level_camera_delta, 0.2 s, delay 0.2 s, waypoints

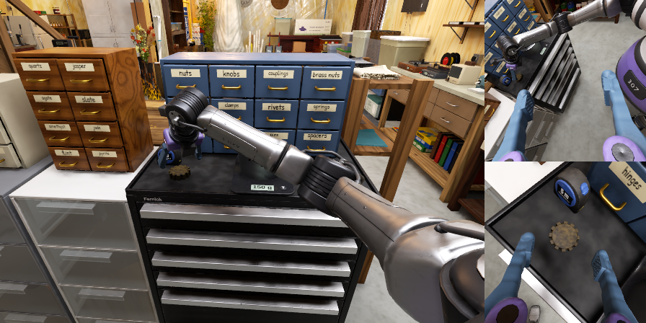R -169 333 629, -27 82 51, 88 -1 48, 86. L -253 62 139, 66 57 48, 52 11 -85, 100. Camera 1370, 0 48 88, 100 0 0

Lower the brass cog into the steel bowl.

R498505503500498501500 L500500500
